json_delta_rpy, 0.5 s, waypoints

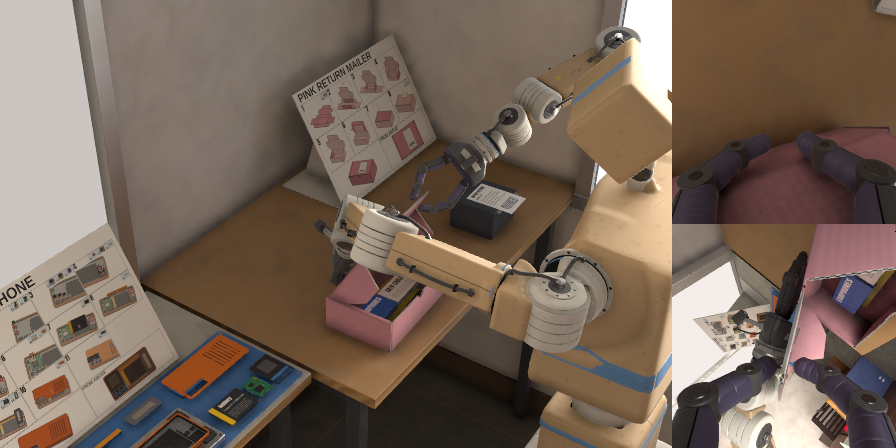R 460 -62 1044, 43 74 -52, -74 -3 -67, 13, tips 0 -14 146, 0 16 146. L 572 22 874, 34 -45 -83, -12 -89 44, 20, tips 0 18 146, 0 -18 146. Base. Camera -371 1386 2135, 48 -67 -57, -81 -58 0

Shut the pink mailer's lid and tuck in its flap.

{"right": {"position": {"x": -5.4, "y": 0.4, "z": -4.6}, "rotation": {"roll": 0.1, "pitch": -6.8, "yaw": 0.0}, "grip": 0.04, "thumb": {"thumb_x": 0.0, "thumb_y": 7.6, "thumb_z": 0.0}, "index": {"index_x": 0.0, "index_y": -0.6, "index_z": 0.0}}, "left": {"position": {"x": 0.6, "y": 1.1, "z": 0.3}, "grip": 0.15, "thumb": {"thumb_x": 0.0, "thumb_y": -0.1, "thumb_z": 0.0}, "index": {"index_x": 0.0, "index_y": -0.7, "index_z": 0.2}}, "base": {"forward": -0.2, "left": 0.0, "turn_left": 0.0}}
